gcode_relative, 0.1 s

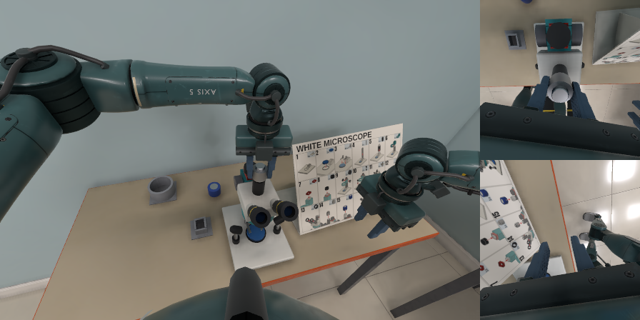R 371 -297 184, 0 1 -100, -96 -27 0, 37. L 447 -38 279, 1 0 -100, 2 -100 0, 35. Base. Camera 113 2 614, 75 2 -66, 2 -100 0

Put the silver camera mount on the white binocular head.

T2 G91 G1 X0.0 Y0.0 Z0.0 A0.0 B0.0 C0.0 S0.0
